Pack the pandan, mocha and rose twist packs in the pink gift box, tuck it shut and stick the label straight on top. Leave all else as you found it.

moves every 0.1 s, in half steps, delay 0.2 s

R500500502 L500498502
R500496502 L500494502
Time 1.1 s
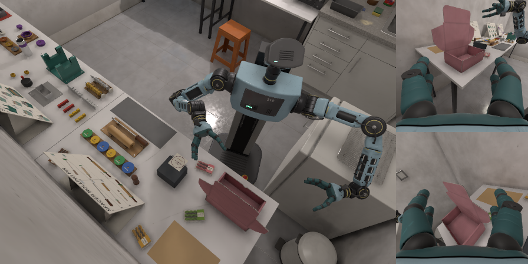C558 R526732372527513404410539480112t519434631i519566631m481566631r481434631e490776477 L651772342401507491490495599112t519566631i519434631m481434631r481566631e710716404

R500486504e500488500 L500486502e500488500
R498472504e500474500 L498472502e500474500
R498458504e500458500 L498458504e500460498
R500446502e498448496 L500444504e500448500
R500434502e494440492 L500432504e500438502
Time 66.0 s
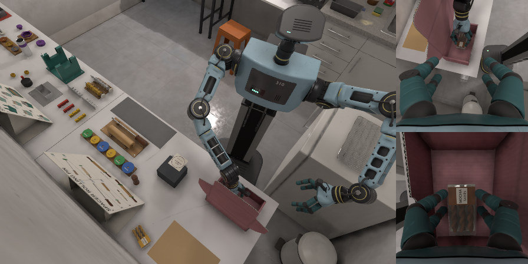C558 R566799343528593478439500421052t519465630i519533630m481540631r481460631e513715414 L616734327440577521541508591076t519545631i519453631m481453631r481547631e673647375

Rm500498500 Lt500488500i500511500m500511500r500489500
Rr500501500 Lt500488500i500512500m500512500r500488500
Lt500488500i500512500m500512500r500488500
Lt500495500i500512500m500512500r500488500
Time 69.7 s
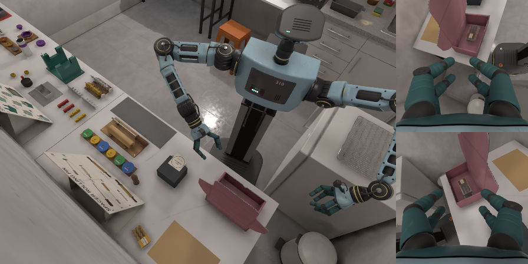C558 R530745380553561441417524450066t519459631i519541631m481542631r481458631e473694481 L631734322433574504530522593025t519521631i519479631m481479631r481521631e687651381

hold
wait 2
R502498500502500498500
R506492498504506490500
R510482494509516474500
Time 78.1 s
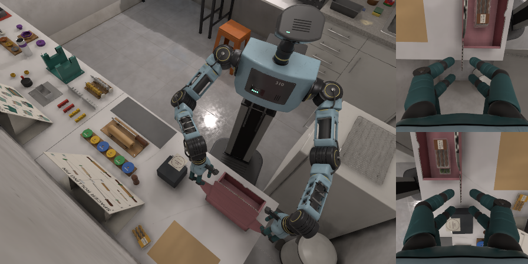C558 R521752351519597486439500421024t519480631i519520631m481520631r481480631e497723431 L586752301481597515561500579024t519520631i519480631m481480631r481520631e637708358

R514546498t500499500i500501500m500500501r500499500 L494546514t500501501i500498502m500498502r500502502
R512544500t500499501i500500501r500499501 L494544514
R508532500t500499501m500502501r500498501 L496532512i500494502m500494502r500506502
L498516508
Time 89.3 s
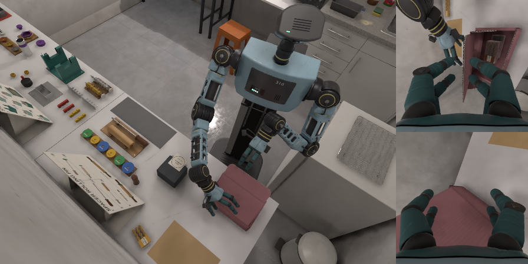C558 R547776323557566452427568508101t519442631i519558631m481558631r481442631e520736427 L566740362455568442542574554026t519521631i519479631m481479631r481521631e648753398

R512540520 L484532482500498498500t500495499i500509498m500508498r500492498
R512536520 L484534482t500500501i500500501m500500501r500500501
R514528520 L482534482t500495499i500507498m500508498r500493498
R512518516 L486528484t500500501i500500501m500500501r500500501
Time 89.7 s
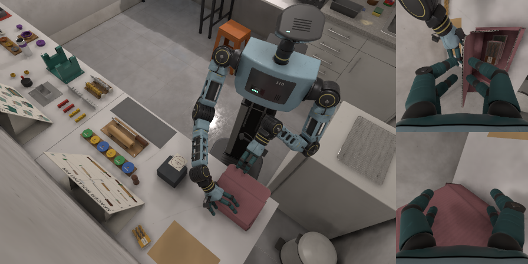C558 R549781325557566452428569508101t519442631i519558631m481558631r481442631e521738428 L564744360455568442542573554017t519518630i519485630m481484630r481516630e649753398

Li500496501m500497501r500503501
L496506496
Li500496501r500503501
L500500502
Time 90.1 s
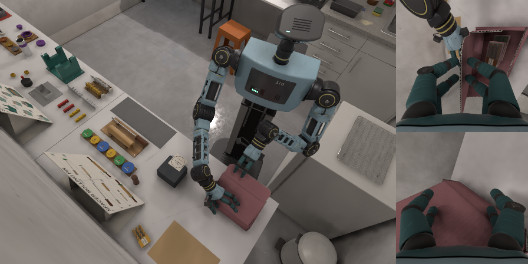C558 R550785328557566452428569508101t519442631i519558631m481558631r481442631e522741431 L562749357456568442542573554015t519517631i519486630m481486630r481515630e649753398

hold
Lt500495500i500504500m500504500r500496500
hold
Lt500495500i500504500r500496500
Lt500495500i500504500m500504500r500496500
Lt500495500i500504500m500504500r500496500
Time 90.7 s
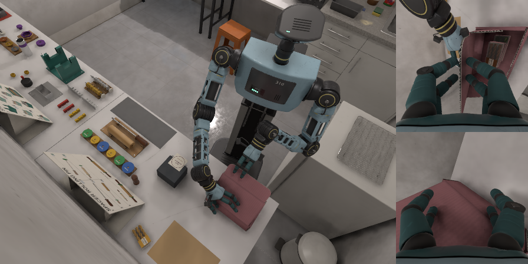C558 R550785328558566452428569508101t519442631i519558631m481558631r481442631e522741431 L562749357456568442542573554013t519514631i519485631m481485631r481515631e649753399

Lt500495500i500504500m500504500r500496500
Lt500499499i500504500m500504500r500496500
Li500504500m500504500r500496500
Li500499500m500499500r500496500
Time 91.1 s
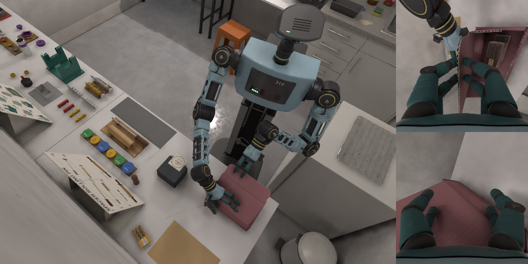C558 R550785328558566452428569508101t519442631i519558631m481558631r481442631e522741431 L562749357456568442542573554002t519508632i519490631m481490631r481509631e649753399

Lt500496499i500504498m500504498r500496498
Lt500491497i500511495m500511495r500489495
Lt500488495i500519491m500518491r500483491
R502498504500498500500 L502500502498500502500t500488494i500519490m500519490r500483490
R502498504500498502500 L508508510488500510500
R502500504500496504500 L516518520478500518500r500484491
R504500504498496504500 L521526526470498523500
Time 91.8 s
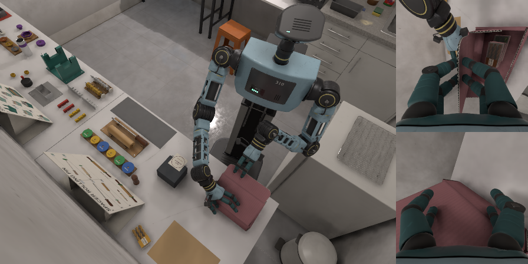C558 R550785328558566452428569508101t519442631i519558631m481558631r481442631e522741431 L562749357456568442542573554000t519506630i519492631m481492631r481506630e649753399

R504500504498494504500 L523532528465500527500
R504500502498494506500 L523536528465500527500
R504500502 L521538526463500529500e587486542
R504500502500496506500 L519542526463500529500
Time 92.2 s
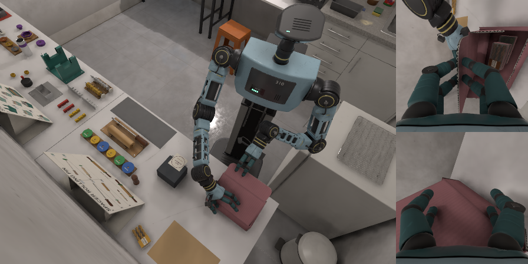C558 R551785328558567453427568506101t519442631i519558631m481558631r481442631e522740430 L564752360450554433533584543000t519506630i519492631m481492631r481506630e661754404

R502498504498496506500 L517546526463502527500
R502500504498496506500 L515552524463502527500
R502500504500496504500 L514556522463502527500t500490496i500519490r500486493
R502502504500496504500 L510558516463502527500
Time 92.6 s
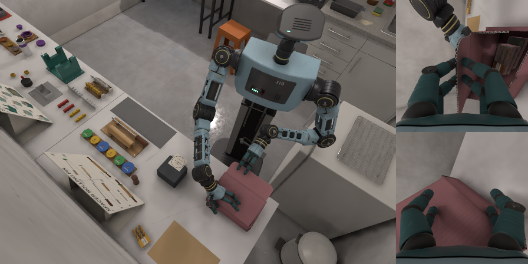C558 R551785328557568454424565503101t519442631i519558631m481558631r481442631e522740430 L567757364443531424518595525000t519505629i519492631m481491631r481505629e674752412

R504502502500496504500 L504560512465502527500
R504502504500496504500m500498501 L496570504470502523500
R504502504502496504500 L492576496476502519500t500491496r500486493
R504504506m500493502 L490562492484502512500
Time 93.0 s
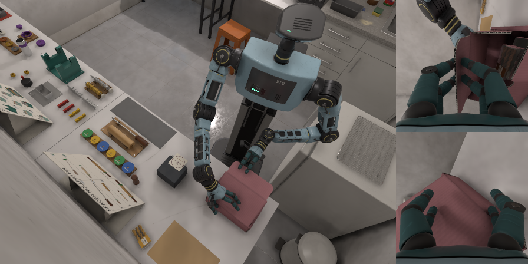C558 R552785328556569454422563500101t519442631i519558631m481561630r481442631e522740429 L570765367440506420504600505000t519504629i519490631m481490631r481504629e678751417

Rm500491503
Rm500491503
Rm500491503 L494506498500500500500t500490495i500519491m500518492r500485491
Rm500491502
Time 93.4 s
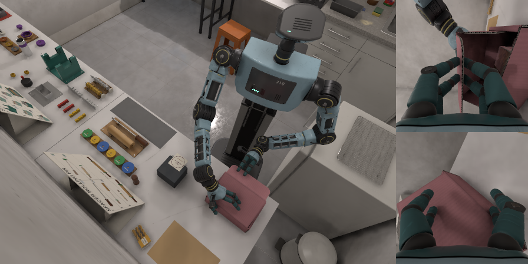C558 R552785328555571456421561497101t519442631i519558631m481563630r481442631e522739429 L570774367439491421495600493000t519504630i519490631m481491630r481505630e674752415

Rm500490502
hold
Rm500490502 Lt500506500i500499500m500501500r500503500
Rm500490502 Lt500508501i500499500m500499500r500505501
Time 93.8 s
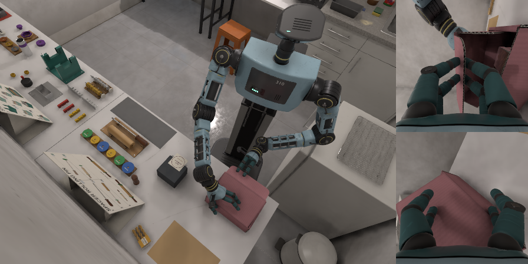C558 R551785329555571456420561498101t519442631i519558631m481561631r481442631e522739429 L569774367439491421494600493000t519505630i519491631m481491630r481505630e674752415

Rm500490502 Lt500513504i500501500m500501500r500508503
Rm500490502 Lt500513504i500501500m500501500r500508503
Lt500514503r500508502
Rm500491502 Lt500514502r500508502
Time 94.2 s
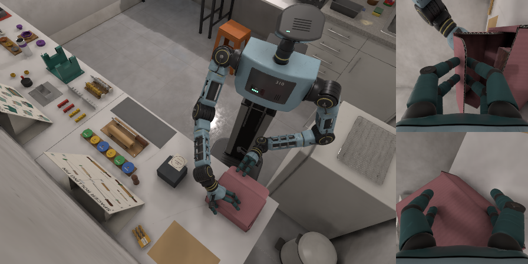C558 R551785329555571456421561498101t519442631i519558631m481559631r481442631e522739429 L569775367439491421495600493007t519513631i519489631m481489631r481509631e674753415

Lt500514502r500508502
Lt500514501i500501500m500501500r500508502
Rm500492502 Lt500511500r500508502
hold
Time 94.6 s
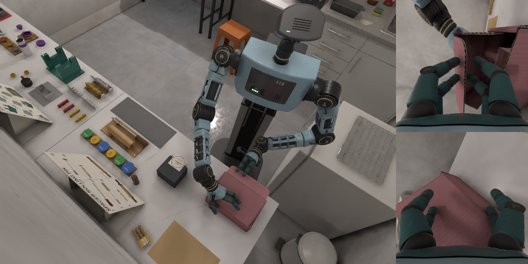C558 R551785329555571456421561498101t519442631i519558631m481557631r481442631e522739429 L569775367439491421495600493025t519531635i519489631m481489631r481519634e674752415

Rm500493502
hold
hold
R506500504500500500500 L502504500512500490500
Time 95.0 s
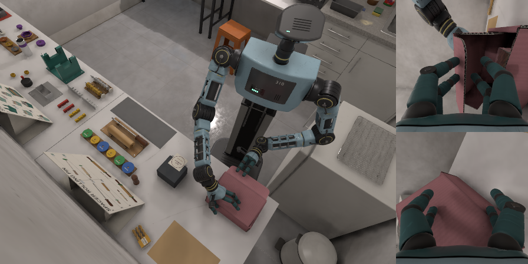C558 R551785329555571456421561498101t519442631i519558631m481557631r481442631e522739429 L569775367439491421495600493036t519541635i519489631m481488631r481526636e674752415

R506502504500500502500 L502508500524498481500
R506502504500498504500m500493501 L500512498535500473500
R508502506500498504500 L498512496537500471500
R508502506500496504500m500494501 L494512492539500471500
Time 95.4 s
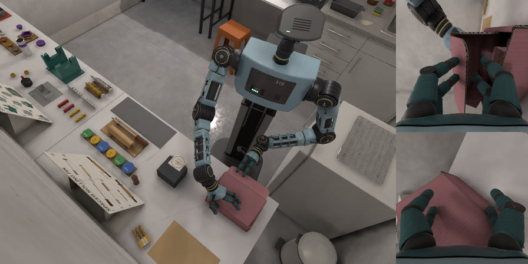C558 R552786329555571456420560497101t519442631i519558631m481557632r481442631e522739429 L569776367440501420501600501037t519541635i519488632m481488631r481527636e675752416

R508502504500496504500 L492510490539500471500
R506502504500498504500m500495501 L492510490541500471500
R506502504500498506500 L490510490541500469500
R506502506500498506500 L490510490539502469500t500508498r500506500e471508461
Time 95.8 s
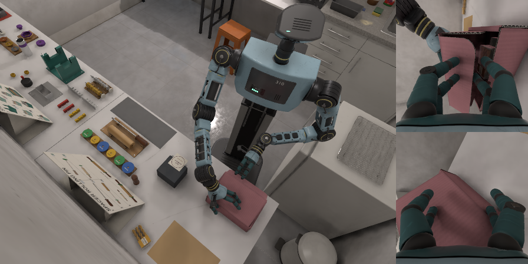C558 R552786329554573457418557495101t519442631i519558631m481557631r481442631e522739429 L569778365442527423517596522037t519542635i519488631m481488631r481527636e676752420

R506502506500498506500 L490510490537502471500r500505500e467508457
R506504504500498506500m500496501 L490510490530502477500t500508498i500501500m500501500r500505499
R506502506500496506500 L490512494524502483500t500508497i500499500m500499500r500505499
R508502506500496506500 L492514496516500488500t500506498i500498501m500498501r500505499
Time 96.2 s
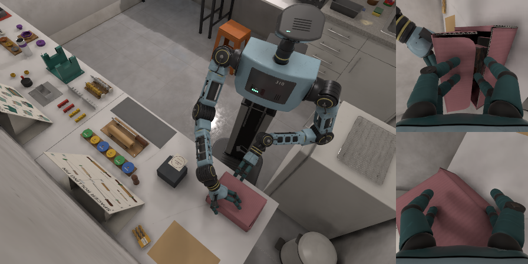C558 R553786329552574458416554493101t519442631i519558631m481557631r481442631e522739429 L568780364448551431531586541042t519548634i519490631m481490631r481533636e672753415

R508504506500496508500m500497501 L496518498r500506499
R508506506498494510500 L500522502
R510506508498494514500 L504526506
R510506508498492516500 L506530508
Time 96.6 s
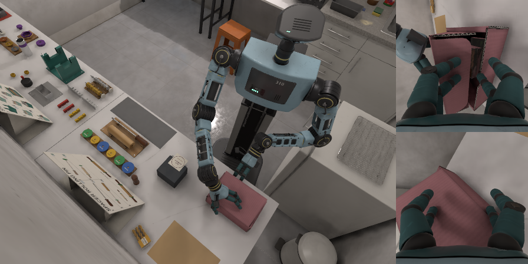C558 R553786330550576458415551490101t519442631i519558631m481557631r481442631e522739429 L567782364451560436536580548048t519555632i519491630m481491630r481539635e669754413

R510508508498492518500r500501501 L508530508
R510508506498492518500m500498501 L508526508
R508508506496492518500m500498500 L508522508
R510510506496492520500 L510510512
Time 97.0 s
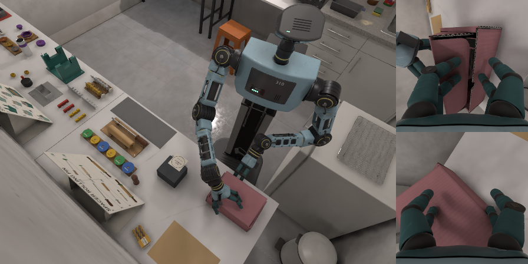C558 R554787330546579459412545487101t519442631i519558631m481557632r481441631e522739429 L568786365452560436536580548048t519555632i519491631m481491630r481541635e669754414

R510512508496492522500m500499500 L512498516
R510514508495492526500 L519484526
R510516508493492528500m500501500r500502500 L527470535r500506499
R508514506493494526500 L533456543
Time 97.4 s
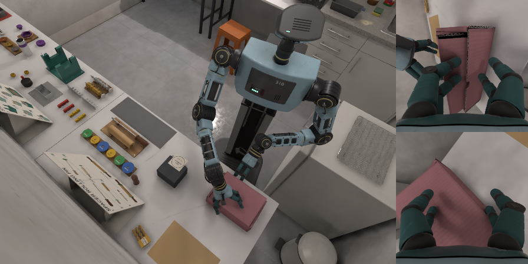C558 R555788331539582459408534482101t519442631i519558631m481556632r481441631e522739429 L570788367452560437537580548047t519555632i519491631m481492630r481541635e671754415

R508512506493496524500r500503500e498500500 L533442543r500506499
R506510506494496520500m500501500 L525436535t500501500r500506499
R504508506496498516500 L517440524r500506498e516492500
R504508504496498512500m500501500 L510456512r500505498
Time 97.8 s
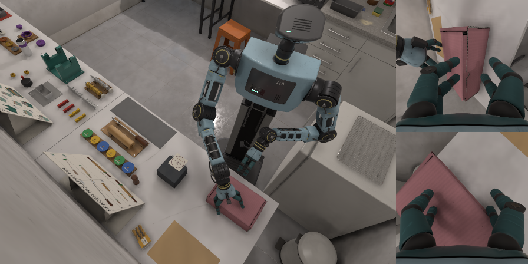C558 R556790331528586457405521478101t519442631i519558631m481557631r481441631e522740429 L574781373451560437537580548050t519555632i519489632m481489631r481547634e676752418

R502508504498498510500m500500499 L504476506r500505498
Lr500505499
Rr500502501
hold
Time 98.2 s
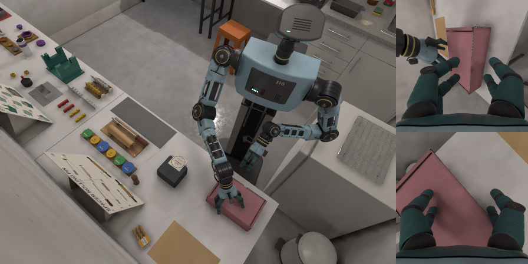C558 R556791331524586456404515477101t519442631i519558631m481558631r481442631e522740429 L576775375452561437537580548051t519556632i519489632m481489631r481553632e678751419

hold
Rm500500501
hold
hold
Rr500503502 L498500502
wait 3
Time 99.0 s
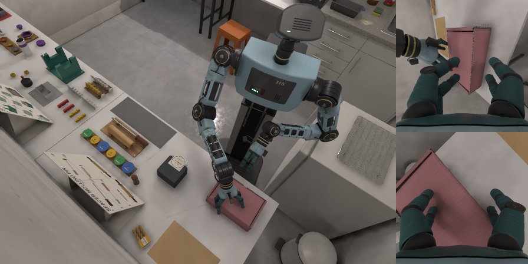C558 R556791331524587456404514477101t519442631i519558631m481558631r481442631e522740429 L576775376452560437537580548051t519556632i519489632m481489631r481556631e678751419

hold
R498484500t500511500i500488500m500489500r500511500
R496460500498500504500r500510500
R492428502498500506500t500510500i500489500m500502500r500510500
R488412512496500508500t500510500i500489500r500509499
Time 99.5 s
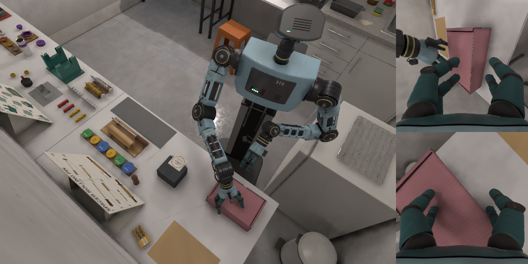C558 R556790331523587456404514476090t519447632i519553631m481554631r481446632e522740429 L576775375452560437537580548051t519556632i519489632m481489631r481556631e678751419

R475424537494496518500t500511500i500489500r500509500
R463448563491494528500t500510499i500489499r500510499
R452470581491494538500t500511500i500489500r500511500
R446482591489494542500t500512500i500488500r500511500
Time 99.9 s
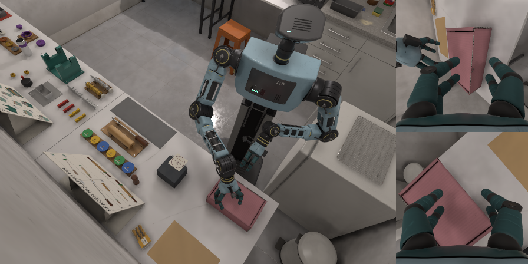C558 R553778334518587454403507475064t519461632i519540631m481558632r481457632e518739430 L576775375452560437537580548051t519556632i519489632m481489631r481556631e678751419

R446490593489492544500t500512500i500488500r500512500e439506567
R448494593489492546500t500511500i500488500r500512500e441500569
R450498591489492546500t500506500i500495500m500501500r500512500e445496567
R452500589489492546500t500504500i500495500r500506500
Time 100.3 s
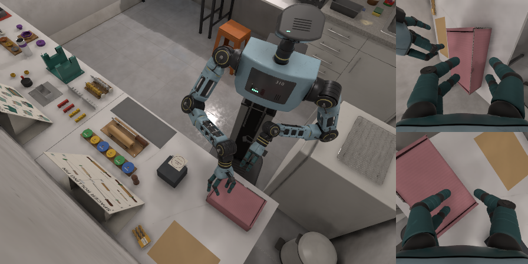C558 R544775348500585448406483472036t519475631i519527631m481558632r481470631e509741441 L576775376452560437537580548051t519556632i519489632m481489631r481556631e678751419

R454502589489492546500i500498499m500499500r500502499
R456506589489492546500t500505498i500492498m500491501r500506498
R456508587489492546500t500500499i500498500m500496500r500502500
R456512585489492546500t500499500m500490499
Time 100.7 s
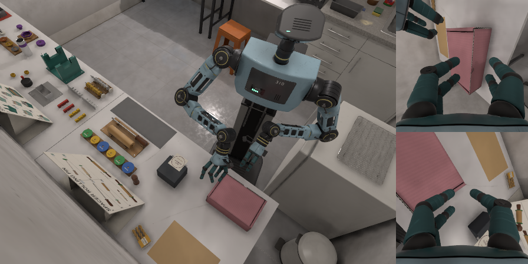C558 R536775362481579442415458470025t519480631i519521631m481558632r481478631e500740452 L576775376452560437537580548051t519556632i519489632m481489631r481556631e678751419

R456514585489494546500i500502501m500491499
R456516585489494546500m500490499e471480563
R456520583489492548500m500489500
R456522583489492548500m500488500
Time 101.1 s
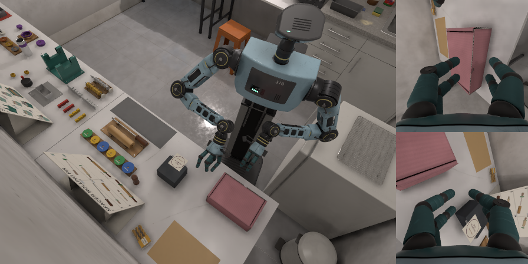C558 R528776375465568436429436470024t519480631i519519631m481547631r481480631e494739464 L576775376452560437537580548051t519556632i519489632m481489631r481556631e678751418

R456526583489492546500m500488500
R456528583487492546500m500488500
R454530583487492546500m500488500
R452532583489492546500m500488500
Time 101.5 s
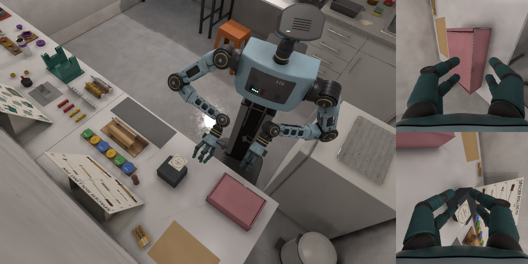C558 R520780388452553430450418472024t519480631i519520631m481535631r481480631e490735474 L576775376452560437537580548051t519556632i519489632m481489631r481556631e678751418

R450536583489492546500t500503499i500495498m500496499r500505498
R452536579489492544500t500508498i500488496m500492497r500513496e495484532
R467526557491494532500t500499500i500501500m500496500r500499500
R481514532t500497501
